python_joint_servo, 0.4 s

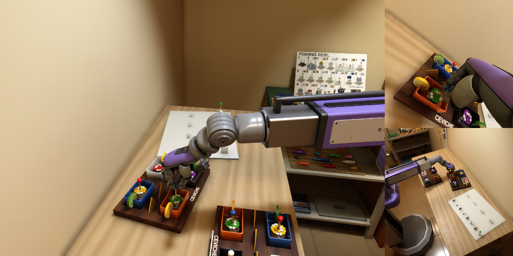R joints -15 87 93 -20 -51 28, 724 145 97, 4 -5 -100, 99 -11 5, 3, tips 15 37 121, 23 52 120, 5 58 122, -8 29 64, -17 31 56. Torso joints 687. Base. Camera 536 736 599, 20 -86 -46, -97 -23 1
arm.servo_j([-0.265, 1.510, 0.093, -0.344, -0.888, 0.491])
arm.gripper.move(0.003)
arm.move_thumb(0.015, 0.037, 0.121)
arm.move_index(0.023, 0.052, 0.120)
arm.move_middle(0.005, 0.058, 0.122)
arm.move_ring(-0.008, 0.029, 0.064)
arm.move_little(-0.017, 0.031, 0.056)
torso.move(0.687)
base.move(0.000, 0.000, 0.000)

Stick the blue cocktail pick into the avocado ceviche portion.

arm.servo_j([-0.265, 1.508, 0.093, -0.345, -0.886, 0.493])
arm.gripper.move(0.011)
arm.move_thumb(0.015, 0.032, 0.121)
arm.move_index(0.023, 0.057, 0.122)
arm.move_middle(0.005, 0.063, 0.123)
arm.move_ring(-0.008, 0.029, 0.065)
arm.move_little(-0.016, 0.031, 0.057)
